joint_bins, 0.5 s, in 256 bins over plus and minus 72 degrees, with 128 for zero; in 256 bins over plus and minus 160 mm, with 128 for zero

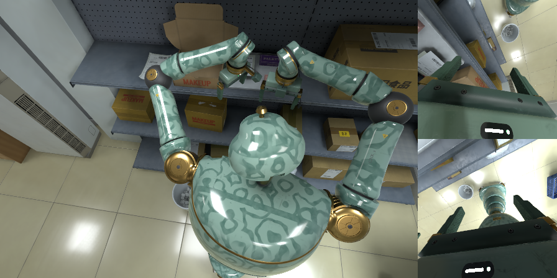R joints 130 9 -99 85 -90 109 -141, 411 10 1252, 0 0 -100, 0 -100 0, 110. L joints 119 39 -84 105 -128 143 -108, 421 193 1256, 7 12 -99, -87 50 0, 110. Torso joints 386. Base. Camera -165 43 1932, 44 20 -87, 33 -94 -5

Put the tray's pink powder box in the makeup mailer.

128 128 128 128 128 128 128 255 128 128 128 128 128 128 128 255 128 171 109 133
